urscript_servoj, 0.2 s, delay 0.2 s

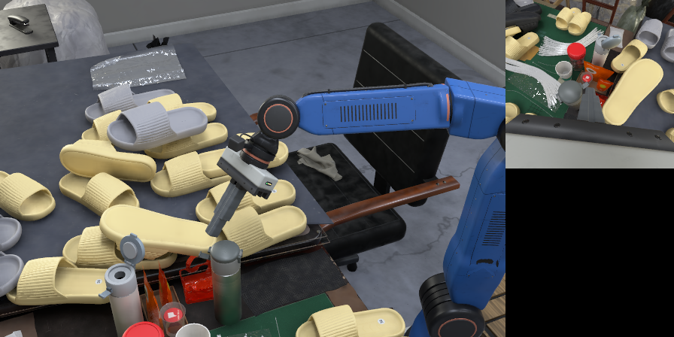R joints 23 -8 103 27 57 133, 849 -206 224, 60 16 -78, 25 -97 0, 0. Camera 1118 701 1098, -29 -74 -60, -93 37 -1
servoj([0.4067, -0.1480, 1.7953, 0.4760, 0.9889, 2.3171])
rq_move(255)

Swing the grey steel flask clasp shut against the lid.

servoj([0.4352, -0.0832, 1.8377, 0.5896, 0.9856, 2.0756])
